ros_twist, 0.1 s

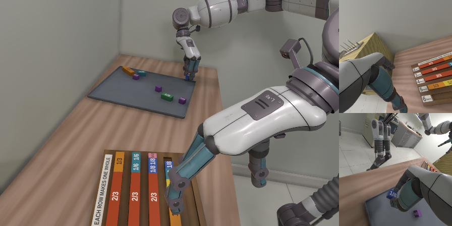R 482 -624 76, 0 -1 -100, -26 96 -1, 10, tips 21 36 153, 23 78 155, 9 55 82. L 649 233 262, 0 0 -100, -98 -18 0, 119, tips 22 14 152, 30 -130 154, 6 -130 154. Base. Camera 799 489 543, -19 -84 -51, -98 15 13

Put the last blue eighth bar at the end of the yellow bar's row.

right_twist: {linear: {x: 0.110, y: 0.208, z: 0.010}, angular: {x: 0.04, y: -0.05, z: -0.78}}
right_gripper: {position: 0.000}
right_thumb: {thumb_x: 0.008, thumb_y: 0.015, thumb_z: -0.001}
right_index: {index_x: 0.000, index_y: 0.000, index_z: 0.000}
right_middle: {middle_x: 0.000, middle_y: 0.000, middle_z: 0.000}
left_twist: {linear: {x: 0.000, y: 0.000, z: 0.000}, angular: {x: 0.00, y: 0.00, z: 0.00}}
left_gripper: {position: 0.119}
left_thumb: {thumb_x: 0.000, thumb_y: 0.000, thumb_z: 0.000}
left_index: {index_x: 0.000, index_y: 0.000, index_z: 0.000}
left_middle: {middle_x: 0.000, middle_y: 0.000, middle_z: 0.000}
cmd_vel: {linear: {x: 0.000, y: 0.000}, angular: {z: 0.00}}
